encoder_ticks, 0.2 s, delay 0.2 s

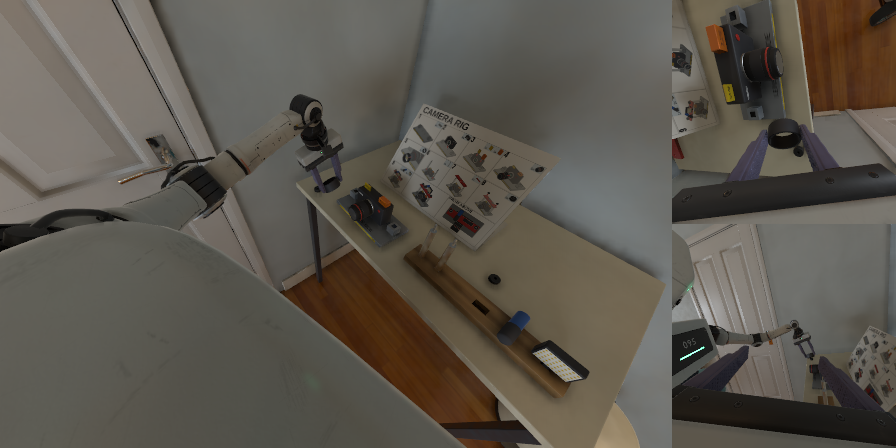R joints 32 40 1 101 -54 85 -28, 435 -166 1195, 2 100 -7, 94 -5 -34, 128. L joints 49 46 -31 72 -125 87 -101, 595 433 898, 28 -4 -96, -91 30 -28, 58. Torso joints 393. Base. Head 38 48. Camera 132 49 1360, 53 41 -74, 62 -79 0
2414,2508,2060,3195,1435,3019,1724,128,2605,2576,1697,2863,628,3042,894,58,393,0,0,2048,2481,2593

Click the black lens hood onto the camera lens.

2412,2508,2060,3195,1435,3019,1722,128,2453,2601,1850,2961,717,3006,1137,48,394,0,0,2048,2481,2593
